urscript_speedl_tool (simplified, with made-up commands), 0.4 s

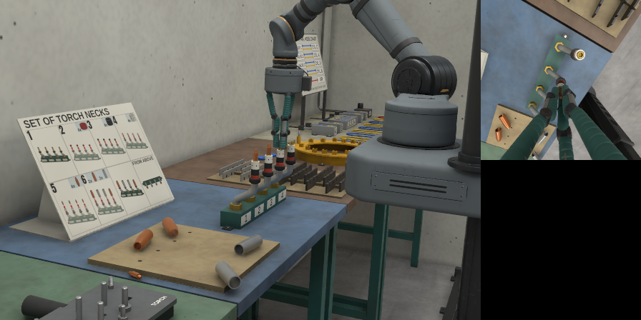R 117 301 1658, 0 100 0, 71 0 71, 9. Base. Camera 475, 1 21 98, 100 -3 0

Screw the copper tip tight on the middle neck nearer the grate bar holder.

speedl(in_tool([0.000, 0.000, 0.000, 0.00, 0.00, 0.05]), a=5)
rq_move(254)
set_base([0.000, 0.000, 0.000])
